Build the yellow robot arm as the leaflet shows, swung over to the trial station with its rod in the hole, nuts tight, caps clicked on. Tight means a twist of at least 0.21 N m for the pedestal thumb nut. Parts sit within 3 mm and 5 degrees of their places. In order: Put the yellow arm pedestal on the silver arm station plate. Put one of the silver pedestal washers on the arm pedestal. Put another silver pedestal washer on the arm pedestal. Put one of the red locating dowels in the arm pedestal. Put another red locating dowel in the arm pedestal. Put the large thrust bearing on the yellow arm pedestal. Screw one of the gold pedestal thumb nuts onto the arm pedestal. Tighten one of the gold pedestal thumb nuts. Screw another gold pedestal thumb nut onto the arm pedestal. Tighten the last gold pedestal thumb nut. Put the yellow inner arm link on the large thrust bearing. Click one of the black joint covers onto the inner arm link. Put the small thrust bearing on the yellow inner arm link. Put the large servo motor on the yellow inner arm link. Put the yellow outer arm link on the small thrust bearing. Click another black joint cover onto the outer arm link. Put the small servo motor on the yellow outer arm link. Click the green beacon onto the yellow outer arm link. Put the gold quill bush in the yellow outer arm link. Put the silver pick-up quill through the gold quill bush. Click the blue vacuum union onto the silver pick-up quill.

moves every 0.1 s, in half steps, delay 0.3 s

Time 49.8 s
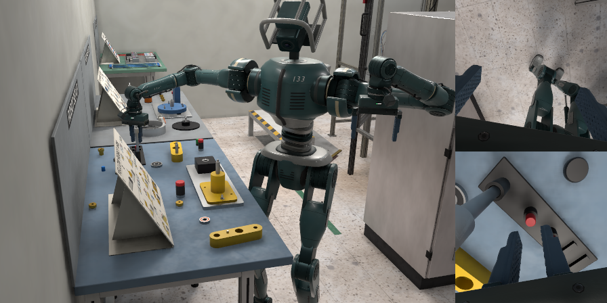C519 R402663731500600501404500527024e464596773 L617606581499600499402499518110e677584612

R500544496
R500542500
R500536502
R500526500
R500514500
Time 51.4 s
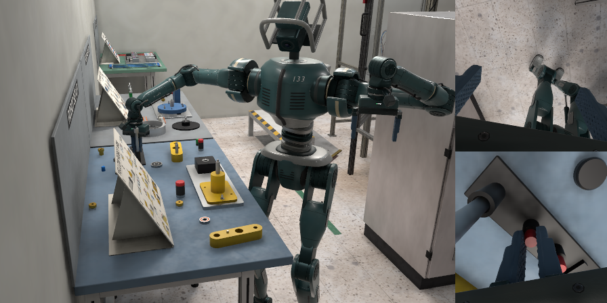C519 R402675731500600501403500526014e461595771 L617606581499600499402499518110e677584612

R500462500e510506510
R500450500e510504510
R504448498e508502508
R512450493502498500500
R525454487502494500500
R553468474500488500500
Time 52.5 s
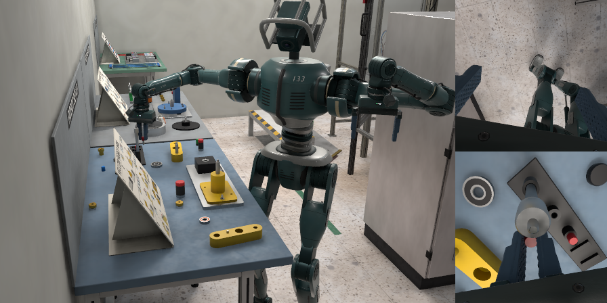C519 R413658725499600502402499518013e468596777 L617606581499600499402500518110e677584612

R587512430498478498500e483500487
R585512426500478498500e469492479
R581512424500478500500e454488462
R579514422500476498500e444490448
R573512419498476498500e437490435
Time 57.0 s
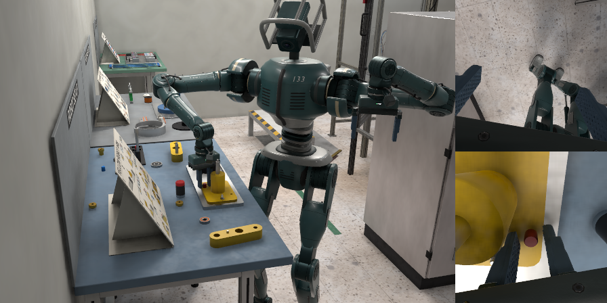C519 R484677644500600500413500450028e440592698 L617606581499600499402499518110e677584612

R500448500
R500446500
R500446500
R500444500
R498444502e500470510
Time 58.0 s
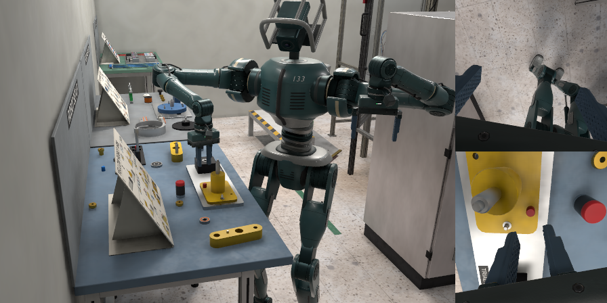C519 R483654645500600500413500450028e439582704 L617606581499600499402499518110e677584612

R430488585502512500500
R428486585500512500500
R428488585500514500500
R428488585502514502500
R428488585502512502500
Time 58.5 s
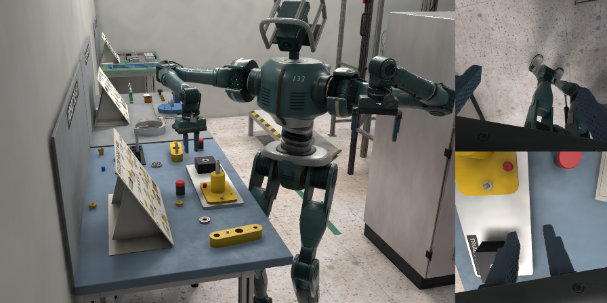C519 R468647661500600500409500458028e440584731 L617606582499600500402499518110e677584612

R426488585502512500500e554538584
R426488585502514500500e551536572
R428488583502514502500e549530560
R428488585502512502500e546524550
R426486585500512500500e542520540
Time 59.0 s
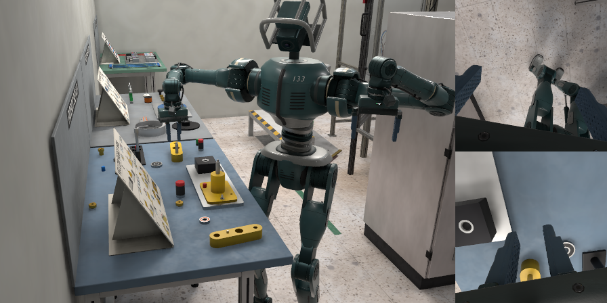C519 R449643684500600500405500469028e452592760 L617606581499600500402499518110e677584612

R426488585502512500500e533516531
R426488585502514502500e527502525
R426488585502514502500e519490517
R430500583502512502500
R433526577500512502500
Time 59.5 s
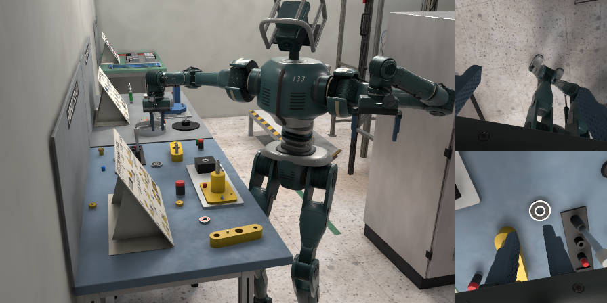C519 R429640707501600500402501481028e464599773 L617606582499600499402499518110e677584612

R439552569500510502500
R443570565502510500500e500504500
R447576560502510500500e496506496
R450574556500508502500e494504494
R458564548500506502500e492502492
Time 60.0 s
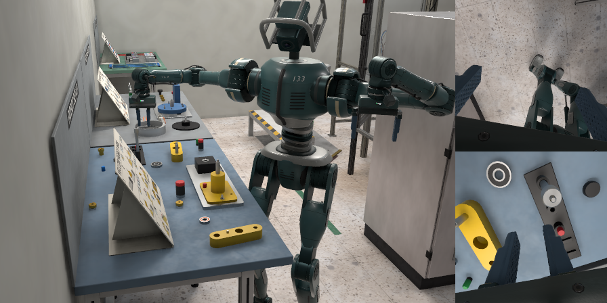C519 R411644728500600500400500492028e468598777 L617606582499600499402499518110e677584612

R469546533502504502500
R481528519502504502500
R490512506
hold
hold
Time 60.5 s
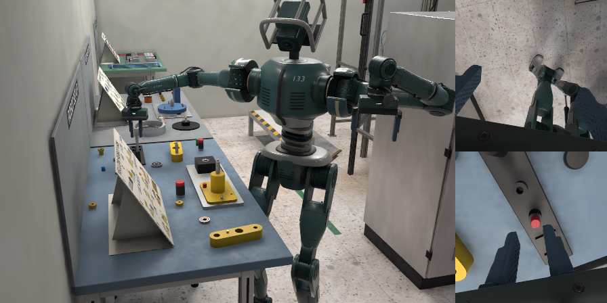C519 R399661742501600501400501499028e466599775 L617606582499600499402499518110e677584612

hold
R502518500
R504538500
R504544500
R502542500
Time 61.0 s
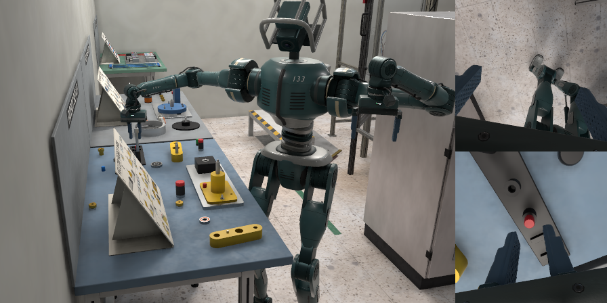C519 R398663743500600501400500500028e466598774 L617606581499600499402499518110e677584612

R500534500
R500526500e500506498
R500514500e500510498
R500504500500500502500e504508502
Re502500502
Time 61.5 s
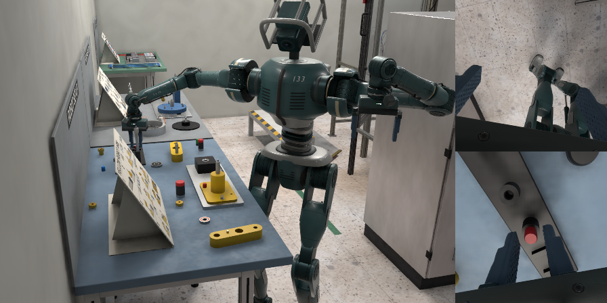C519 R398674743500600501400500500028e464598773 L617606581499600499402499518110e677584612

R500500500
hold
R500500500498500500472
hold
R500500500500500500500
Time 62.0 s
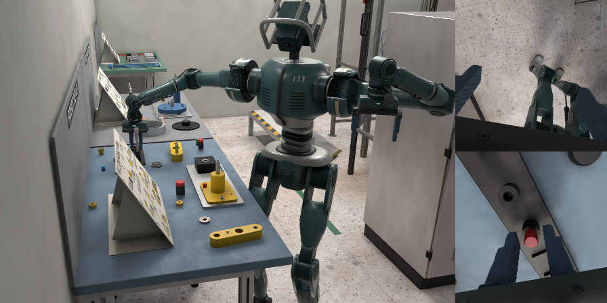C519 R398675743499600501400499500028e465600773 L617606581499600499402500518110e677584612

hold
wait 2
R500498500
R500482500
R500462500
R500450500
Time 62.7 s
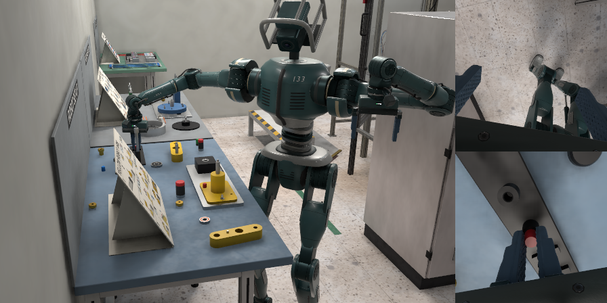C519 R398675743500600501400500500013e465600773 L617606581499600499402499518110e677584612

R502446498500498498500
R504448494500494498500e504500504
R509446488500488500500e504504504
R519436471500476500500e504500504
R528428453500464500500e504494504
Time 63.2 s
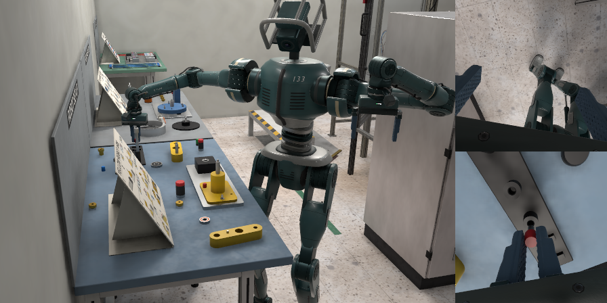C519 R399665743500600501400500499013e466598775 L617606581499600499402500518110e677584612

R538424442500454498500e496492498
R541424436500448498500e492494494
R545432430500442500500e488494491
R549446426500438500500e483494487
R557474421500432498500e483494487
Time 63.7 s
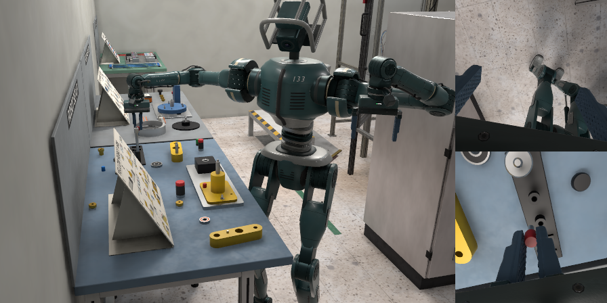C519 R405647733500600501404500473013e467598776 L617606581499600499402500518110e677584612

R561498419500428498500e483494487
R565514423500428500500e483492485
R567516425500428500500e483496485
R569518427500428500500
R569518427498428498500
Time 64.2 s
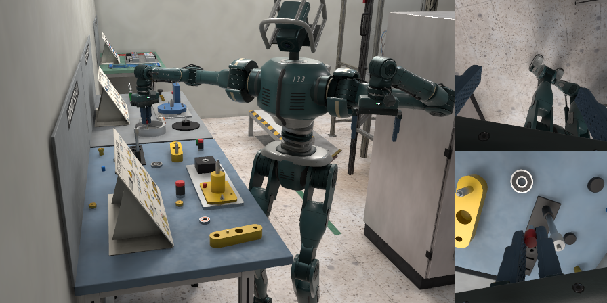C519 R419636713500600501436501423013e463596773 L617606581499600499402500518110e677584612

R571518429500430498500
R573516429500428500500
R573518431498428500500
R575518433498428498500
R577518437500428498500
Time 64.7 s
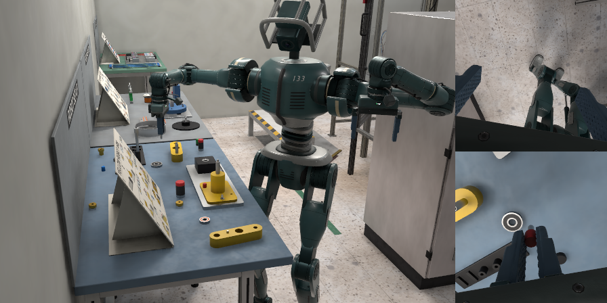C519 R438641694499600501498501400013e457593767 L617606582499600499402500518110e677584612

R579516438500428500500
R579516440500428500500
R581518440500428500500
R582518442498428500500
R586516444498428498500e473484393 Le500502500
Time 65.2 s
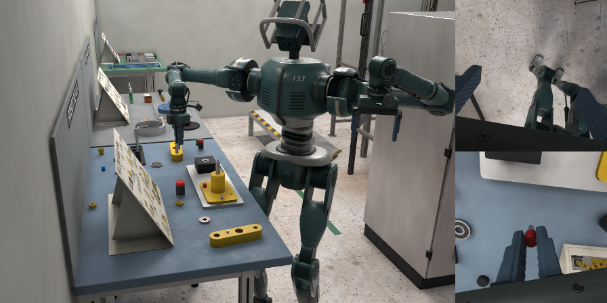C519 R459646676499600501562501421013e446589751 L617606581499600499402500518110e677584612

R588516446500430498500e481482385
R588516450500430500500
R590518452500428500500
R590518454500428500500
R586526456498434500500
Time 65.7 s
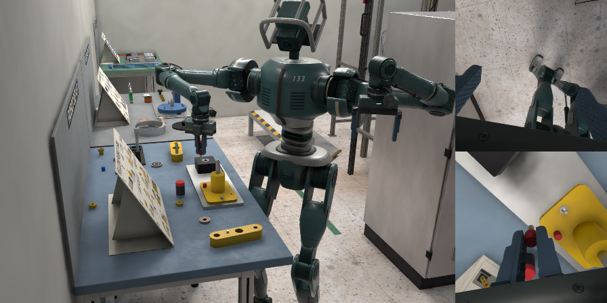C519 R481651661499600500597501477013e438585722 L617606582499600499402500518110e677584612

R578534461498440498500
R557536471500456498500
R533532485500474500500
R514518493
hold
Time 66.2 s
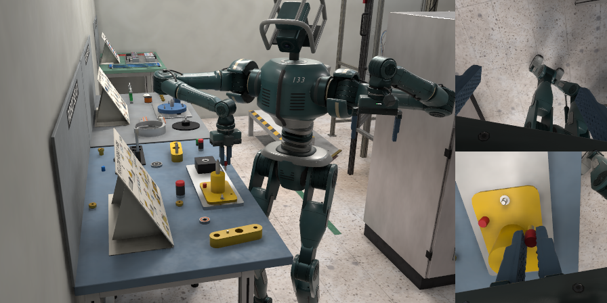C519 R505658650500600500592501540013e443587690 L617606581499600499402500518110e677585612

R498500500
hold
hold
hold
R500482496e498480500
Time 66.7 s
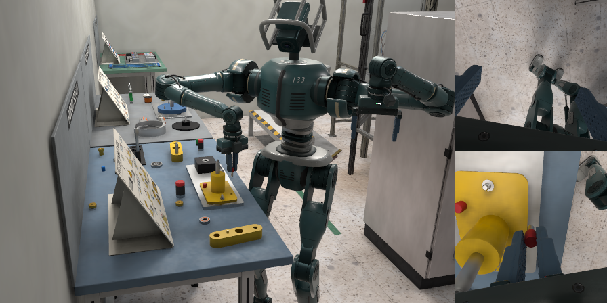C519 R510662647500600500586500550013e445589684 L617606581499600499402500518110e677585612

R499464486
R499464466
R498478446
R499502432
R499524432
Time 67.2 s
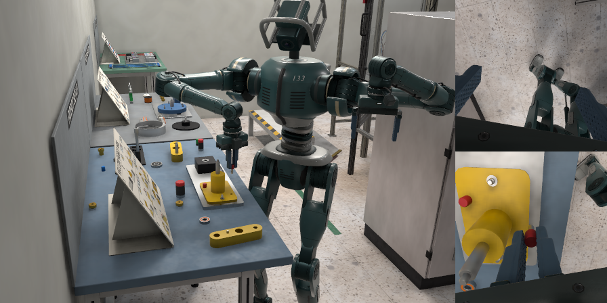C519 R509657645500600500587500550013e445586683 L617606582499600499402500518110e677584612

R500534452
R499534476
R500534492
R500534498
R500534500
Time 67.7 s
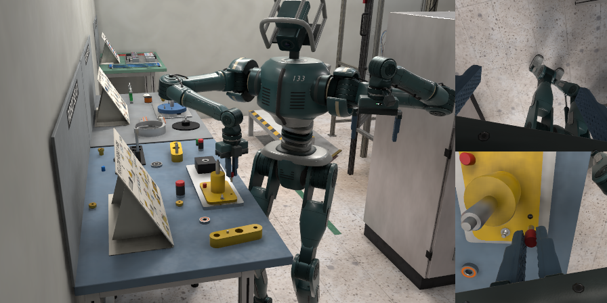C519 R509661631500600500587500550013e450588675 L617606581499600499402500518110e677584612

R500532500
R500530500
R500524500
R500520500
R500516500
